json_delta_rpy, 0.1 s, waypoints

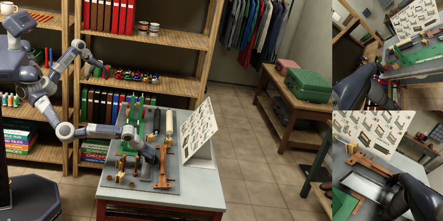R 641 -525 37, 9 19 -98, 91 -41 0, 72, tips 15 4 124, 23 91 125, 6 90 125, -10 40 66, -21 39 59. L 484 15 300, 0 0 -100, -100 0 0, 96, tips 15 12 123, 21 -106 124, 4 -106 125, -13 -107 122, -28 -104 102. Base. Camera 11 -1828 1114, 42 78 -46, 90 -40 14

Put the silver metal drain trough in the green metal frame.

{"right": {"position": {"x": -1.0, "y": -0.5, "z": -6.7}, "rotation": {"roll": -0.4, "pitch": 0.2, "yaw": 0.7}, "grip": 0.56, "thumb": {"thumb_x": 0.0, "thumb_y": 10.5, "thumb_z": 0.0}, "index": {"index_x": 0.0, "index_y": -11.5, "index_z": 0.0}, "middle": {"middle_x": 0.0, "middle_y": -10.6, "middle_z": 0.0}, "ring": {"ring_x": -0.1, "ring_y": 0.3, "ring_z": 0.6}, "little": {"little_x": 0.2, "little_y": 0.0, "little_z": 1.3}}, "left": {"position": {"x": -0.1, "y": 0.3, "z": 0.1}, "rotation": {"roll": 0.0, "pitch": -0.1, "yaw": 0.0}}}
